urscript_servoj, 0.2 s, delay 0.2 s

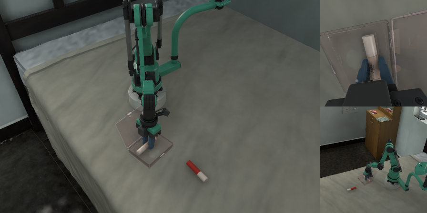R joints 32 22 165 -3 87 47, 194 -133 23, 2 -8 -100, -98 -19 0, 16. Camera 732 -475 800, -58 43 -69, 60 80 -1
servoj([0.5588, 0.3855, 2.8871, -0.0567, 1.5157, 0.8217])
rq_move(200)

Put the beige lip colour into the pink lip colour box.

servoj([0.5581, 0.3882, 2.8881, -0.0564, 1.5161, 0.8223])
rq_move(150)
